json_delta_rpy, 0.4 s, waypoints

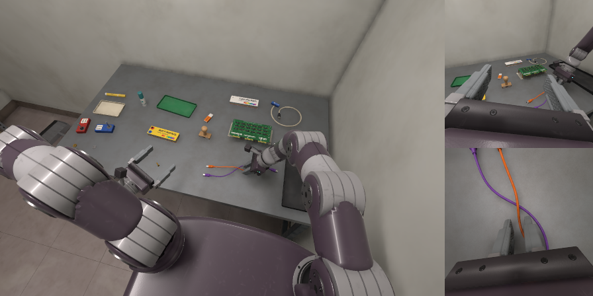R 488 27 17, -2 49 -87, 100 3 0, 22. L 318 314 278, 92 -38 -7, -39 -90 -19, 94. Base. Camera 9 19 924, 53 13 -84, 25 -97 0

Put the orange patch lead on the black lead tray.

{"right": {"position": {"x": -0.3, "y": 0.4, "z": -1.6}, "rotation": {"roll": 0.0, "pitch": 0.1, "yaw": 0.0}, "grip": 0.05}, "left": {"position": {"x": -0.2, "y": -0.4, "z": 0.2}}, "base": {"forward": -0.1, "left": 0.0, "turn_left": 0.0}}
